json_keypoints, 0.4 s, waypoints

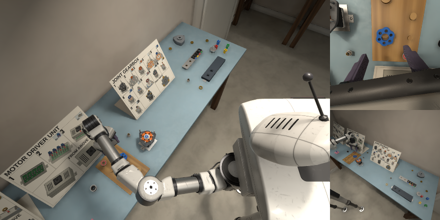R 785 -158 976, -19 10 -98, 35 93 2, 76. Base. Camera 513 232 1968, 1 -53 -85, -100 0 -1
{"arm": {"points": [808.3, -170.1, 1093.6, 768.2, -203.3, 975.3, 802.2, -113.6, 977.5]}, "base": [0.0, 0.0, 0.000]}

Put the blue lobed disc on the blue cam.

{"arm": {"points": [793.3, -160.4, 990.7, 754.1, -192.7, 871.8, 781.3, -100.8, 876.6]}}
